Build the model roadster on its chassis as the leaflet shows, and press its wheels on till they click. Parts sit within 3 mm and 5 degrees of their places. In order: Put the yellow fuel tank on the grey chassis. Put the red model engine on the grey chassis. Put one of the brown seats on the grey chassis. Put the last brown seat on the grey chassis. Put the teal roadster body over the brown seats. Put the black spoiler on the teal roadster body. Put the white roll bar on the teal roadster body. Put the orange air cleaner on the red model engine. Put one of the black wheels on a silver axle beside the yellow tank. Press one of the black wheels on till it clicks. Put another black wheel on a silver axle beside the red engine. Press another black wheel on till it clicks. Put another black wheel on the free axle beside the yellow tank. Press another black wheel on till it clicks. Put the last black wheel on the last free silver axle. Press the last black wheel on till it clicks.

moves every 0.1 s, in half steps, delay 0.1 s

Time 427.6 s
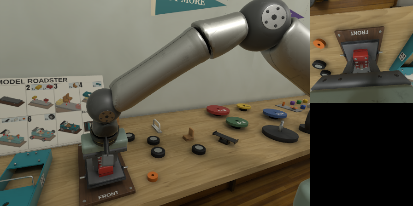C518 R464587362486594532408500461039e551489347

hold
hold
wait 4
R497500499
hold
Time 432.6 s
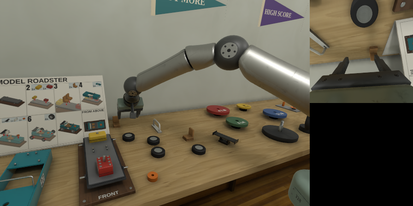C518 R466586455479578559406500466078e555503385

R453524523511482507500
R474520517
R491510510503498501500
hold
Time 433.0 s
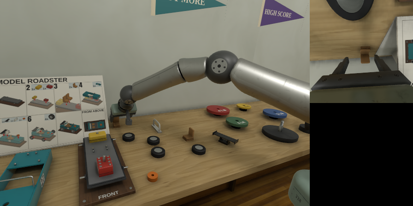C518 R457592459471574561410500456078e550514386

hold
hold
hold
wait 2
R496508508
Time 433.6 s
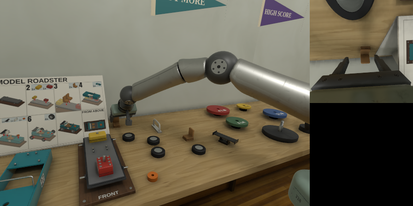C518 R457592459470573561410500456078e550515386

R494516515
R490526520
R487528524
R488526521
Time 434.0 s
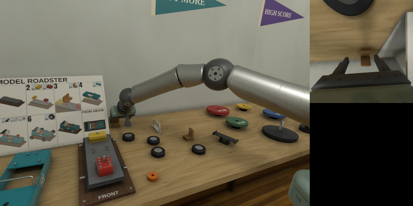C518 R456595463470573561410500456078e549520388

R493518515
R496508508
hold
hold
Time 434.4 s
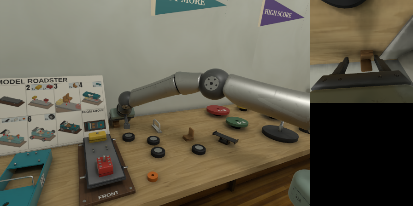C518 R455599466470573561410500456078e548528389

R500498500500500500470
hold
hold
hold
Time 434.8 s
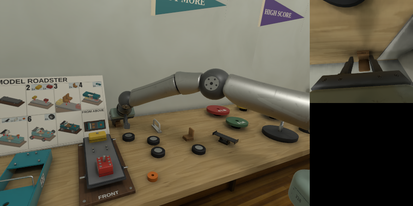C518 R455599466470573561410500456048e548528389

R499500498500500500496
hold
hold
R500500500500500500496
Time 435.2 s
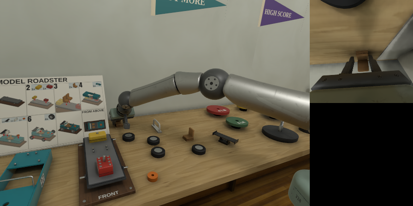C518 R454599465470573561410500456044e548528389

hold
R500500500500500500496
hold
R500500500500500500490
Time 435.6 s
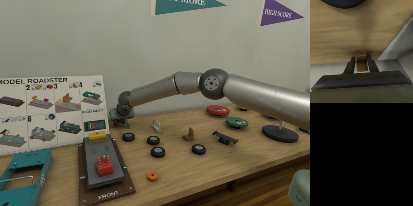C518 R454599465470573561410500456036e548528389

hold
hold
hold
R500484500
R500462500500500500490
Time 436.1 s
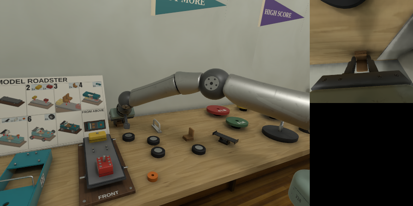C518 R454599465471573561410500456033e548528389

R499434498
R500420487
R504422452
R506438413500502500500
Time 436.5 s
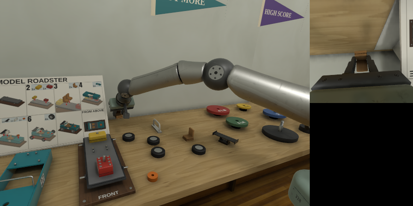C518 R454584463470573561410500456033e550520388

R506462388e508412444
R506484377500504500500e506428439
R507490375
R507490373499502498500
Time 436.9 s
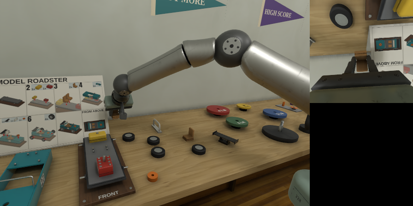C518 R456577438471573562409500458033e552500377

R509490374499504498500
R507490375
R507490375500502500500
R507494381500504500500
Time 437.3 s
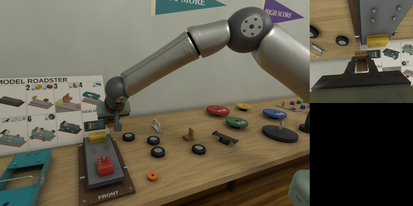C518 R457574410472573563409500460033e552490361

R506516403
R504538431
R501544466
R500536487
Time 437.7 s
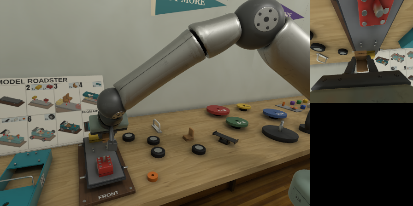C518 R458579391473573563408500461033e551488350

R500522500497500499500
hold
R500498500500500500500
hold
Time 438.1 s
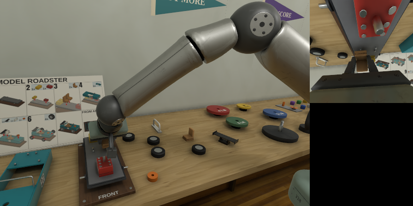C518 R458583391474574562408500461033e549490350

R500500500
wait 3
R500504500
R500506500
R500508500
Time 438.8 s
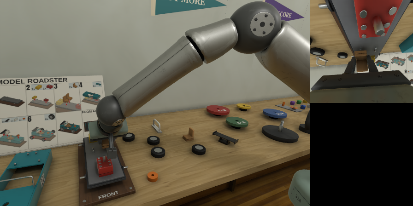C518 R458583391474573563408500461033e549490350

R500508500
R500510500
R500512500
R500512500
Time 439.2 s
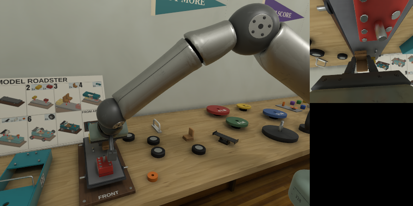C518 R458584391473573563408500461033e548491349

R498512501
hold
hold
R500500500
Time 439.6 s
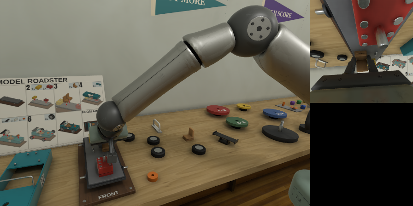C518 R458586391474573563408500461033e548492349

hold
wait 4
R500500500500500500510
R500500500500500500509
hold
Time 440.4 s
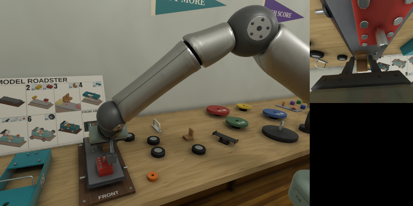C518 R458586391474573563408500461043e548492349

hold
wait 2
R505488490
R512474479500502500500
R527458469497510499500
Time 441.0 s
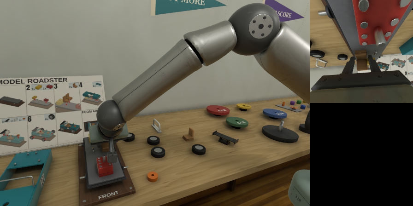C518 R459584389474573563408500461042e548491349

R542454475493524498500
R556472497489540498500
R564494525486554496492
R566504536484562497500
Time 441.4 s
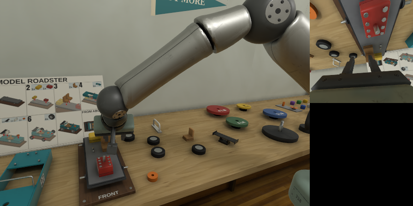C518 R469577386488577562402499483042e553485347

R566506536483564500500
R565506535482562502500
R562506533482562504500
R562504531483564506500
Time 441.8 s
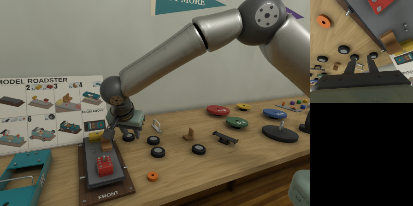C518 R483578394515585550405499530034e553486353

R562504531486562507500
R560504532486562509500
R557504531487562511500
R557504531488560513500
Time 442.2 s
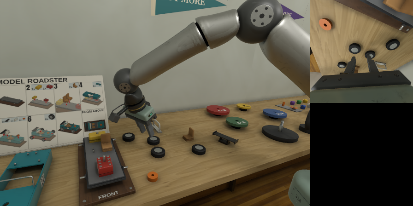C518 R496579401529591529430499571034e556484361

R557504531490560514500
R555502532491562516500
R551504531493562515500
R552502533495562517500
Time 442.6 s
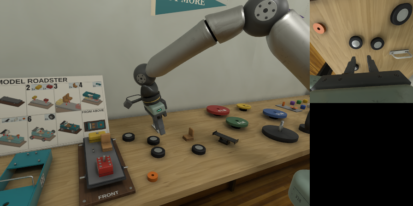C518 R509580408527596509470499595034e564480368

R552504533497562516500
R552502535500562517500
R551502537501560516500
R551502537503560516500
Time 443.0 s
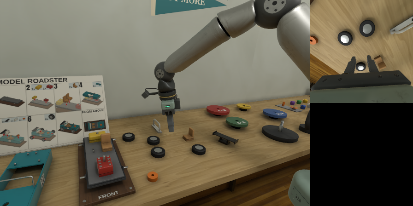C518 R520581415515599498517500599034e572475372

R551502537506562517500
R551502537508562516500
R552502539509560514500
R552502541510560511500
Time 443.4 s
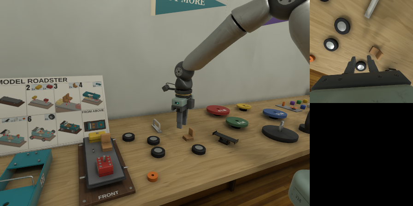C518 R532581423502600499560500580034e581469372

R552502541512560511500
R546502535511552509500
R536502530511542507500
R524512521508528504500
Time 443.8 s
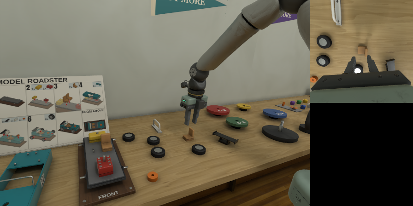C518 R542582431495600508588500548034e586466371

R513520512504512501500
R504516505502504499500
hold
hold
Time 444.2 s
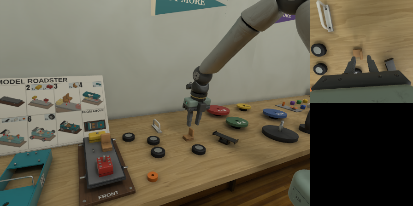C518 R545585434495599511592500539034e585466371

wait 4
R498512501
R499526503
R497538503
R498544505
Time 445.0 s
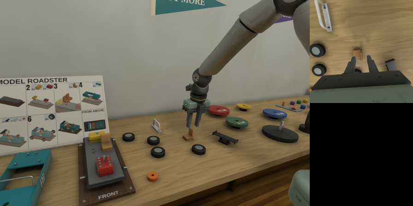C518 R545587434495599511592500539034e584468372

R499538504
R499526503
R498512501
hold
